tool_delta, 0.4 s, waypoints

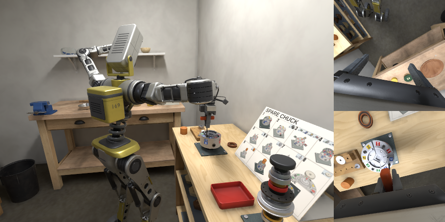R 210 343 877, -2 100 0, 6 0 -100, 15. L -320 98 1386, 0 100 0, -78 0 62, 110. Base. Camera 509, -1 28 96, 100 3 0

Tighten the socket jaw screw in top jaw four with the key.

R501498506502500597485 L499499500500500500500 B500500500
